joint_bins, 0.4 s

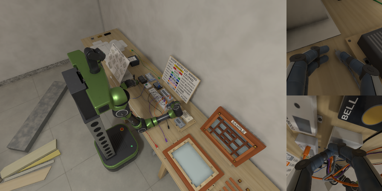R joints 17 16 96 57 -80 162, 592 -190 65, -2 64 -77, -93 -30 -23, 0, tips 0 -8 143, 12 -4 142, -12 13 147. L joints -8 -17 124 -28 -58 145, 467 316 28, 26 73 -63, 90 -42 -11, 22, tips 0 20 146, 12 -19 147, -12 -19 147. Torso joints 558. Base. Camera -102 -810 1360, 33 52 -79, 85 -53 0

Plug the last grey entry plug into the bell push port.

128 128 128 128 128 128 0 128 128 128 128 128 128 128 128 128 124 136 138 130 110 122 44 128 128 127 128 128 128 128 128 128 128 128 128 128
